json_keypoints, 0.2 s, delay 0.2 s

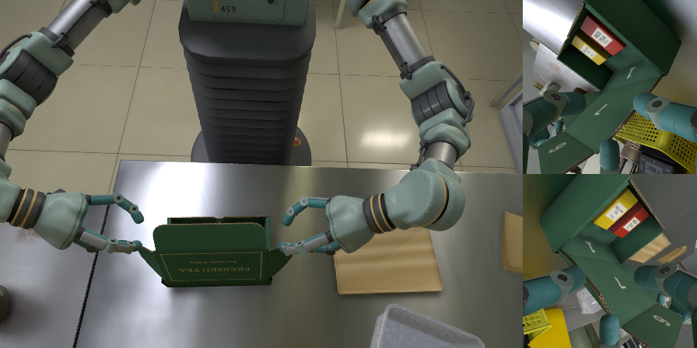R 615 -181 168, 3 76 -65, -34 62 71, 46, tips 0 -31 147, 27 16 147, -27 15 147. L 604 111 167, 8 -76 -65, 29 64 -71, 45, tips 0 30 147, 26 -16 147, -26 -15 147. Base. Camera 791 48 789, -45 0 -89, -4 100 2
{"right": {"points": [611.4, -272.4, 245.6, 625.9, -201.3, 144.4, 603.4, -160.7, 191.4], "thumb": [0.0, -30.8, 146.8], "index": [27.1, 15.5, 146.8], "middle": [-27.1, 15.2, 146.6]}, "left": {"points": [594.2, 202.3, 244.6, 613.5, 132.2, 143.7, 594.6, 90.6, 190.0], "thumb": [0.0, 30.5, 146.8], "index": [26.4, -15.5, 146.9], "middle": [-26.4, -15.4, 146.8]}, "base": [0.0, 0.0, 0.000]}

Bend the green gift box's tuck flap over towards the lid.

{"right": {"points": [594.7, -299.8, 274.5, 603.4, -219.1, 183.1, 594.6, -190.7, 219.4], "thumb": [0.0, -25.4, 145.6], "index": [20.9, 12.5, 145.7], "middle": [-21.5, 12.3, 145.4]}, "left": {"points": [543.5, 173.4, 254.8, 573.6, 130.3, 139.4, 543.2, 68.5, 183.5], "thumb": [0.0, 38.5, 146.8], "index": [33.4, -19.5, 146.9], "middle": [-34.4, -20.4, 146.8]}, "base": [-0.1, 0.0, 0.000]}
